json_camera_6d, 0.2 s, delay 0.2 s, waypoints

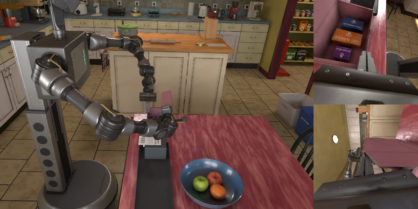R 56 10 1308, 0 -49 87, 20 86 47, 2. L -59 41 1523, -2 94 -33, -100 -2 -1, 2. Base. Camera 832, 3 -88 -48
{"right": {"position": [0.056, 0.010, 1.308], "rotation": [0.980, -0.175, -0.100, 0.201, 0.857, 0.475], "gripper": 0.002}, "left": {"position": [-0.059, 0.041, 1.523], "rotation": [0.017, -0.334, -0.943, -1.000, -0.023, -0.010], "gripper": 0.002}, "base": [0.000, 0.000, 0.000]}

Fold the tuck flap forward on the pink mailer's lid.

{"right": {"position": [0.060, 0.019, 1.312], "rotation": [0.867, -0.432, -0.249, 0.498, 0.762, 0.414], "gripper": 0.000}, "left": {"position": [-0.059, 0.041, 1.523], "rotation": [0.012, -0.331, -0.944, -1.000, -0.027, -0.003], "gripper": 0.000}, "base": [0.000, 0.000, 0.000]}
